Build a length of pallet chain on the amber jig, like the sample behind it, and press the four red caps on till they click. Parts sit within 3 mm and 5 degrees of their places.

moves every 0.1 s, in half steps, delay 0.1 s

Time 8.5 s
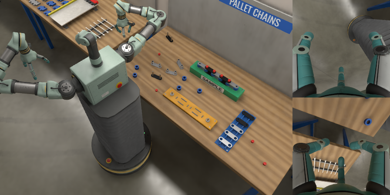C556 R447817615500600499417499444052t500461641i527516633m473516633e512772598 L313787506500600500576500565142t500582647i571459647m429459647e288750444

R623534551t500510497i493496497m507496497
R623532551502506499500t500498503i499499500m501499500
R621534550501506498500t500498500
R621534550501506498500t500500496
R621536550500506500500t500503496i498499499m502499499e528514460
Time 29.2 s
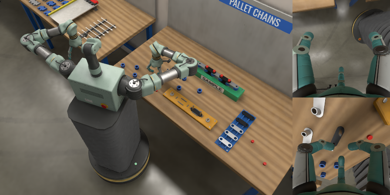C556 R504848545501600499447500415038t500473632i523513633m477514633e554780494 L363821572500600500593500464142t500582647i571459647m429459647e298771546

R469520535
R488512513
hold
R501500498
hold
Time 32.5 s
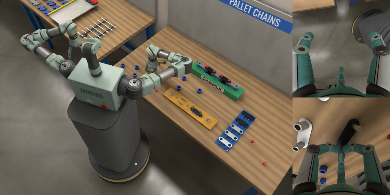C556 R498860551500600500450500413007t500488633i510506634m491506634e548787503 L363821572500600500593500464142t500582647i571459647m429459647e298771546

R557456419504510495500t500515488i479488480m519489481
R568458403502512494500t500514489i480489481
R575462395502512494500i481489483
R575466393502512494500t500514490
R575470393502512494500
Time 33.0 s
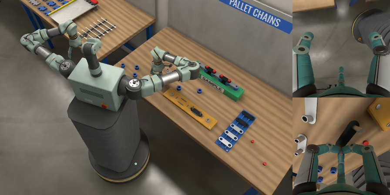C556 R510851535504600502445504417005t500488632i508505632m491505632e558781485 L363821572500600500593500464142t500582647i571459647m429459647e298771546

R575472393502514492500
R575478393502514492500
R576482391502512492500
R576488391500512492500
R575496393500512492500
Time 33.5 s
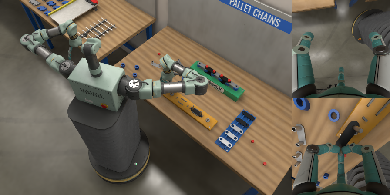C556 R527846512509600504437508423005t500489632i508505632m491505632e564778454 L363821572500600500593500464142t500582647i571459647m429459647e298771546

R568510403500512494500
R558524417500510494500
R537530444t500514489i482487481m518490484
R522530469501504496500
R505518489
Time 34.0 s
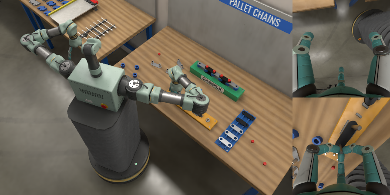C556 R542849492513599504432512428005t500488632i507507633m492504631e560779426 L364820572500600500593500464142t500582647i571459647m429459647e299771546

R501508496i482485480m517491485
hold
hold
hold
hold
hold
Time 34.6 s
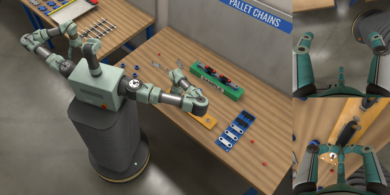C556 R543852491514599504431513429004t500488632i507507633m492504631e560779424 L364821572500600500593500464142t500582647i571459647m429459647e299771546

R498496501
Rt500515488i482484479m517491486
hold
hold
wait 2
Ri483483479m517492487
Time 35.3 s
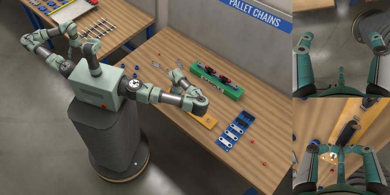C556 R542851491514599504431513428004t500488632i508507633m492504631e560779425 L364821572500600500593500464142t500582647i571459647m429459647e299771546

hold
hold
R496498499492498493500
R496500499485498487500
R496502501480496482500
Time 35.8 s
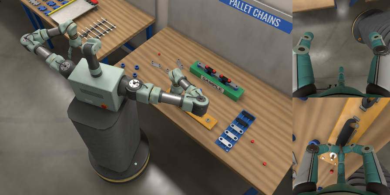C556 R542852491516599502432512428004t500488632i508506633m493504631e560779425 L364821572500600500593500464142t500582647i571459647m429459647e299771546

R498504499480498482500i482483478m515492488
R498504499486498485500
R499504498
R499506498
R499508498
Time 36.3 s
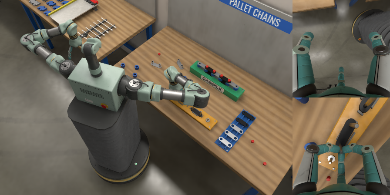C556 R542853491526596492434511426004t500488632i508506633m493504631e563780437 L364821572500600500593500464142t500582647i571459647m429459647e299771546

R499508498
hold
R496502499i482482477m514493489
R494498498
R490498499
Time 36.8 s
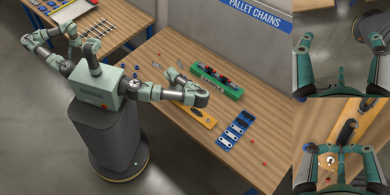C556 R542855491526596492434511426004t500488632i508506633m493504631e563781437 L363821572500600500593500464142t500582647i571459647m429459647e299771546

R490498497
R494498498498500506500
R501500498496500513500t500516487m514493490
R504500499495500517500
R506500500494500519500
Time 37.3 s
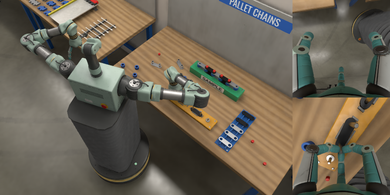C556 R541855491522597491434508425004t500487632i509505633m493504631e563781438 L364821572500600500593500464142t500582647i571459647m429459647e299771546

R508500500495500517500
R511502499496500515500m513493491
R509502498499500510500
hold
hold
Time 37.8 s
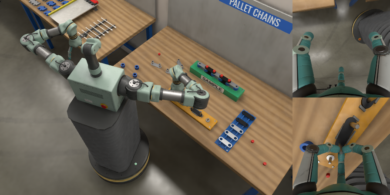C556 R542855491511599488433498425004t500488632i509505633m493504632e562780435 L363821572500600500593500464142t500582647i571459647m429459647e299771546

hold
R502498499
R502494499
R502486499
R502478499m512494492
R501474498
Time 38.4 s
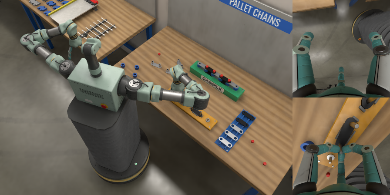C556 R543854491510599488433498425004t500487632i509505633m493504632e562780435 L363821572500600500593500464142t500582647i571459647m429459647e299771546

R498476499
hold
hold
hold
R501496498i482482476m511494492
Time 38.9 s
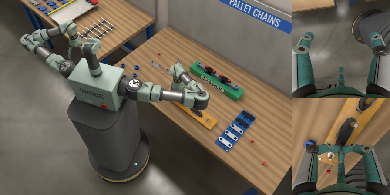C556 R543850491510599488433498425004t500487632i509505633m493504632e562779434 L363821572500600500593500464142t500582647i571459647m429459647e299771546

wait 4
Rt500516486m510494493
hold
hold
R497498497504506493500
R495500496508512486500
R493504496512518481500i482482475m510495494
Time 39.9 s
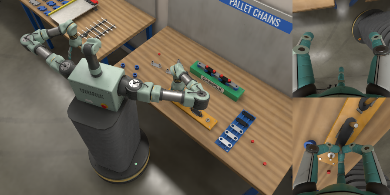C556 R543850491510599488433498425004t500487632i509505633m493504632e562779434 L364821572500600500593500464142t500582647i571459647m429459647e299771546

R495508496511518482500
R495510496508514488500
R499510498504508493500
R498510499
R499510498501500498500m509495495
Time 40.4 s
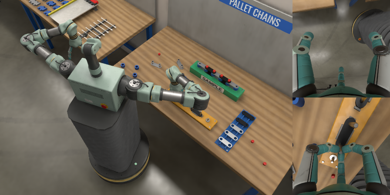C556 R542852491521598494426511434004t500487632i509505633m493504632e562780434 L363821572500600500593500464142t500582647i571459647m429459647e299771546

R498508499
R499504498
R496502499
R494500498
R490498499
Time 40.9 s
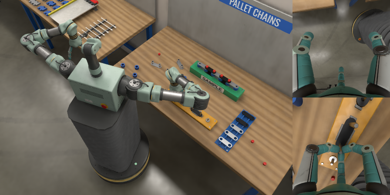C556 R542854491521597494426512434004t500487632i509505633m493504632e562781434 L364821572500600500593500464142t500582647i571459647m429459647e299771546

hold
R494498498498500506500
R501498498497500512500
R504498499495500517500
R506498500496500520500
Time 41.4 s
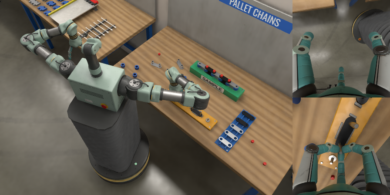C556 R541855491520598493426511434004t500487632i509504633m493503633e562781435 L364821572500600500593500464142t500582647i571459647m429459647e299771546

R506500500496500520500
R506500500497500516500
R504498499497500510500
Rt501517486i482482476m508495494
hold
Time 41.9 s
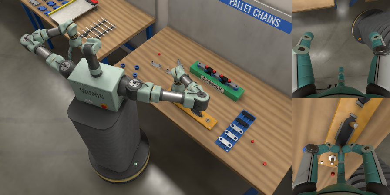C556 R542855491506599490425498434004t500487632i509504633m493504633e562780432 L364821572500600500593500464142t500582647i571459647m429459647e299771546

R500498500500500500500
hold
Rt501513490i484488483m506496496
Rt500505497i494494495m502498499
Rt500499500i501500500m499500500
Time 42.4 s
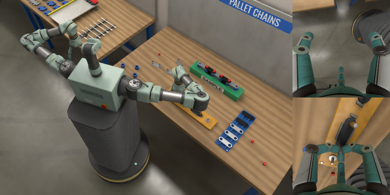C556 R543855491506599490425498434004t500487632i509505633m493504633e562780432 L363821572500600500593500464142t500582647i571459647m429459647e299771546

Rt500498500i502501500m498501500
Rt500496500i503501500m497502500
R499496498t500496500i504501500m496502500
R499494498t500488501i512506499m487507500
R499484498t500484501i516509499m483510500
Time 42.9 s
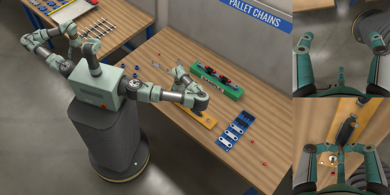C556 R543855491506599490425498434013t500483633i512506633m490505633e562780433 L363821572500600500593500464142t500582647i571459647m429459647e299771546

R498472499t500489501i513508499
R496458505i507505500
R491452516
R479456544502500501500t500500499m499501500e512488551
R464464573503498503500e516486588
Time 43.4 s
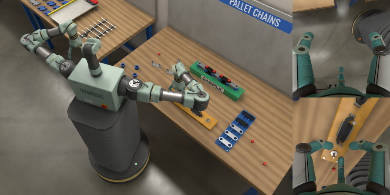C556 R542848493506599490425498434044t500470634i526515632m474515633e562779433 L363821572500600500593500464142t500582647i571459647m429459647e299771546

R452476599e517488620
R445488609503498503500e511494634
R442494612e501498638
R442496612504498501500e492498635
R442500612506498502500
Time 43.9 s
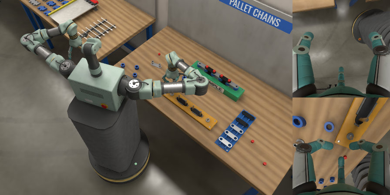C556 R531844515504600492426498433044t500470633i526515632m474515633e564777456 L364821572500600500593500464142t500582647i571459647m429459647e299771546

R442504612505498504500
R444506613505498504500
R443508615
R444510613504498501500
R442512612506498502500
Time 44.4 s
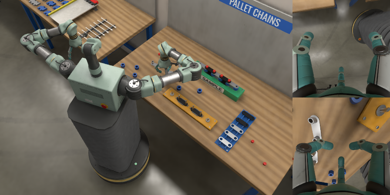C556 R518846540503600494427498432044t500470633i526515632m474515633e558778484 L363821572500600500593500464142t500582647i571459647m429459647e299771546

R445512611506498502500
R445514611505498504500
R445518611505498504500
R447520610
R452524601506498502500
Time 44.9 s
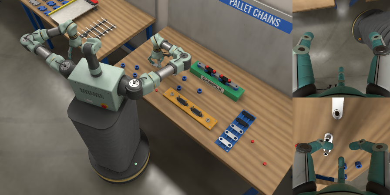C556 R506850565501600497428498431044t500470633i526515632m474515633e546782507 L363821572500600500593500464142t500582647i571459647m429459647e298771546

R458526586
R470524558
R482520534
R492512512
hold
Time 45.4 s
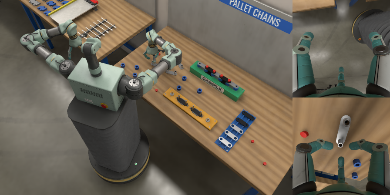C556 R498855581500600498428499430044t500470633i526515632m474515633e533786520 L363821572500600500593500464142t500582647i571459647m429459647e298771546

R501498498502500501500
R501498498
hold
R501498498
hold
R503496497
hold
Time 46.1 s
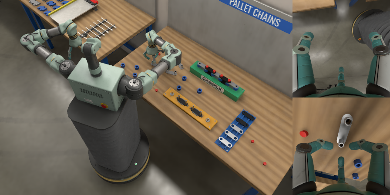C556 R498856581500600499428499430044t500470633i526515632m474515633e533786521 L363821572500600500593500464142t500582647i571459647m429459647e298771546

hold
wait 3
R503506497t500506500i496498500m504497500
R503516497502500501500
R503530497t500506500i496497500m504498500
R503536497t500504500i496497500m505498500
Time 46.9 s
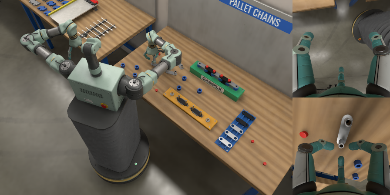C556 R498856581500600499428499430040t500472633i525514633m475514633e533787520 L363821572500600500593500464142t500582647i571459647m429459647e298771546

R501536496t500503500i496497500m505498500
R501530498i496498500
Rt500503500i496498500m504497500
R501506498t500503500i496498500m504497500
Rt500504500i496498500m504497500
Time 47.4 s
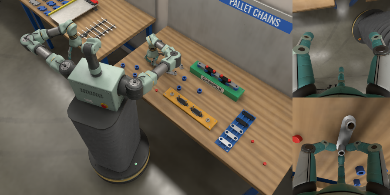C556 R498864581500600500428500430026t500478633i518510633m482511633e532792520 L363821572500600500593500464142t500582647i571459647m429459647e298771546

Rt500504500i496498500m505497500
Rt500504500i496498500m505498500
R501496496t500504500i496498500m505498500
R502486494t500504500i499500500m500500499
R505474491t500500499i499500499m501499499
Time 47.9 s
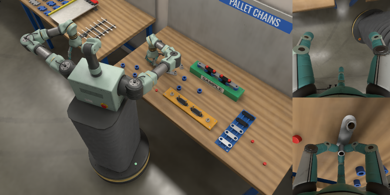C556 R498864581500600500428500430015t500484633i514508633m487507633e532792520 L363821572500600500593500464142t500582647i571459647m429459647e298771546

R513462468502502501500t500505496i491495494m509495493
R523454442500504500500t500510492i484491487m517491487
R536452413500508500500t500511492i484490487m517491487
R543452396500508500500t500512492i483490486m518490486
R548458385500510500500t500513491i482490485m519489484
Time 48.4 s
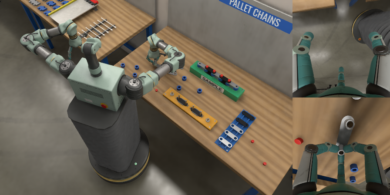C556 R502857573500600500427500432012t500486632i512507632m488506632e540787514 L363821572500600500593500464142t500582647i571459647m429459647e298771546

R549460381500510500500t500514490i481489484m520489482
R549464381498510499500
R550466379498510499500
R550468379498510499500
R550470379499510502500
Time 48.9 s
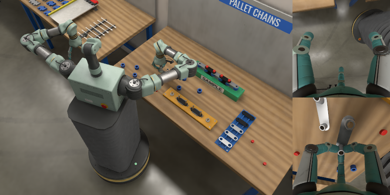C556 R513849548500600501422501437012t500486632i512507632m488506632e555783492 L363821572500600500593500465142t500582647i571459647m429459647e298771546

R550472379498510501500
R550474379498510501500
R549478381498510499500
R548482381500510500500
R545488388500510500500
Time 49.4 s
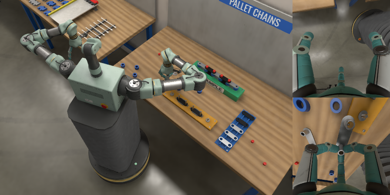C556 R524844522499600501417500444012t500486632i512507632m488506632e563780463 L363821572500600500593500464142t500582647i571459647m429459647e298771546

R539494401498508499500
R529502429498506499500
R517508455498504499500
R508508479
hold
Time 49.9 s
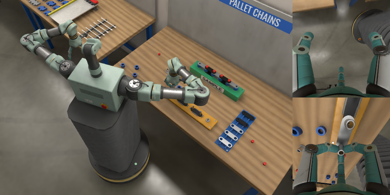C556 R532843503499600501414500449012t500486632i512507632m488506632e563779440 L364820571500600500593500464142t500582647i571459647m429459647e299771546

R499498498
hold
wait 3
R498498499
hold
hold
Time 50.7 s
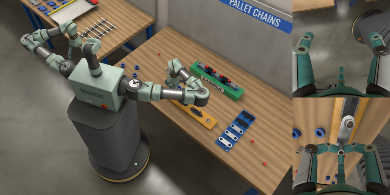C556 R532844502499600500414500449012t500486632i512507632m488506632e563779439 L364821572500600500593500464142t500582647i571459647m429459647e299771546

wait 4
R496500499493500494500
R496502499490500491500
R496504499490500491500
R498506499
R499506498
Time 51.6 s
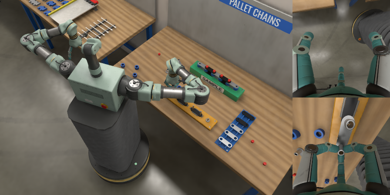C556 R532845502503600497414501449012t500486632i512507632m488506632e564779443 L364821572500600500593500464142t500582647i571459647m429459647e299771546

R499508498
R499508498
R498512499
R498514499
R499516498
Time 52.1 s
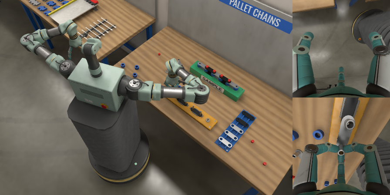C556 R532847502504600496414501449012t500486632i512507632m488506632e564780444 L363821572500600500593500464142t500582647i571459647m429459647e299771546

R501510498
R501504498
Ri481490485m521489481
R499498498
hold
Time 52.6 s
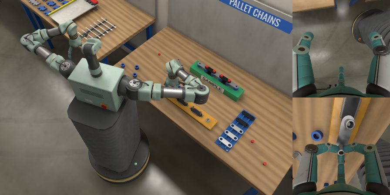C556 R532850502504600495414501449012t500486632i512507632m488506632e564781444 L364821572500600500593500464142t500582647i571459647m429459647e299771546

hold
R499500498
R499502498
R499506498
R501508498
R501512498
R500514500
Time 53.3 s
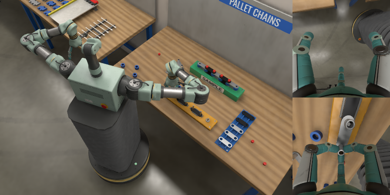C556 R532851502504600495414501449012t500486632i512507632m488506632e564781444 L363821572500600500593500464142t500582647i571459647m429459647e299771546

R498518499
R499522498
R499522498
R499518498
R499510498
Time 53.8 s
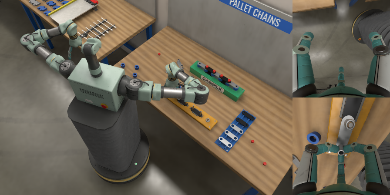C556 R532855502504600495414501449012t500486632i512507632m488506632e564783445 L364821572500600500593500464142t500582647i571459647m429459647e299771546

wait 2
Rt500511493i485492490m517492487
Rt500504498i495497497m506497496
R501496498t500499500i501500500m499500500
Rt500498500i502501500m498501500
Rt500497500i503502500m497502500
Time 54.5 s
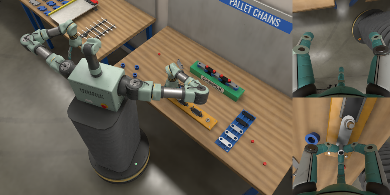C556 R532857502504600495414501449014t500484632i513507632m487506633e564783445 L363821572500600500593500464142t500582647i571459647m429459647e299771546

R498496499t500496500i503502500m497502500
R498486499t500488500i510506500m489507500
R498472501t500488501i511506500m488507500
R500458508500498500500e501484511
R498454520500496500500m495503500e501484523
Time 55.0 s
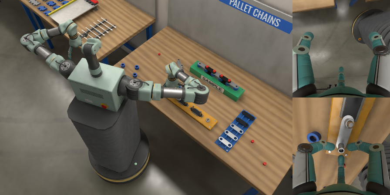C556 R532855502504600495414501449038t500472633i523513632m477513633e564783445 L363821572500600500593500464142t500582647i571459647m429459647e299771546

R494462555501490502500t500499500e502488557
R491474587501482502500e504490587
R490488614501478502500e498500612
R491494624504474501500e492498619
R488500628503474503500e484504618
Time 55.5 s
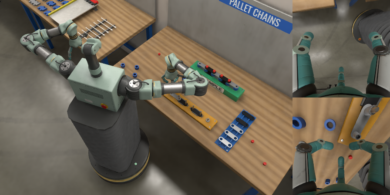C556 R531849515503600496419500441044t500470633i526515632m474515633e564780457 L363821572500600500593500464142t500582647i571459647m429459647e299771546

R490504628503474503500
R488508626503474503500
R489516624504474501500
R490520614504476501500
R492522600504480501500
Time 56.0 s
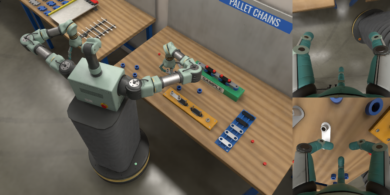C556 R528851547501600498434500425044t500470633i526515632m474515633e559781483 L363821572500600500593500464142t500582647i571459647m429459647e298771546

R496520572504486501500
R497518545504490501500
R499510518502496501500
hold
hold
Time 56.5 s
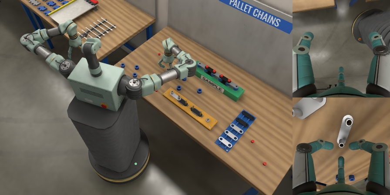C556 R527855560500600500440500420044t500470633i526515632m474515633e553784495 L363821572500600500593500464142t500582647i571459647m429459647e298771546

hold
hold
hold
hold
R501498496
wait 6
R501506498t500507500i496498501m505498500
R501516498
R501530498500502500500m505498500
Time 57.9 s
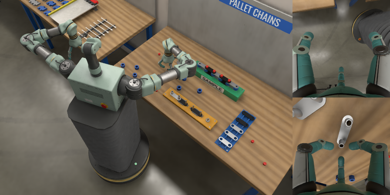C556 R527856559500600500440500420039t500473633i525514633m476514633e553784495 L363821572500600500593500464142t500582647i571459647m429459647e298771546

R501538498501502502500t500503500i495497500m505497500
R501536498t500503500i495497500m504497500
R501530496i495497500m504497500
R501516498t500503500i495497500m505497500
Rt500503500i495497500m505497500
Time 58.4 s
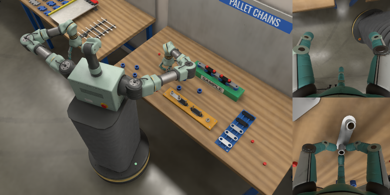C556 R527864559499600500440500420025t500479633i518510633m482510633e553789495 L363821572500600500593500464142t500582647i571459647m429459647e298771546

Rt500504500i495497500m505497500
Rt500504499i495497499m505497499
Rt500504499i495497499m505497499
R501496498t500505499i499500499m500500499
R501486496t500502498i496498497m504498497
